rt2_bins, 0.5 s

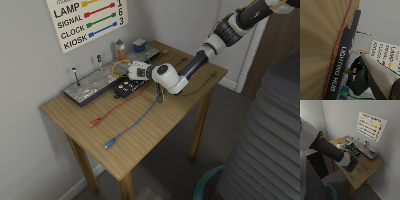R 217 -636 47, -46 -76 -46, 83 -55 7, 0, tips 16 37 105, 18 58 108, 7 45 63, -10 43 56, -22 41 51. Base. Camera 657 45 633, -44 -58 -69, -79 61 -1

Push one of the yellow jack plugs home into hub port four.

0 129 127 132 128 128 128 255 128 128 128 128 128 128 128 128 128 128 128 128 128 128 128 128 128 128
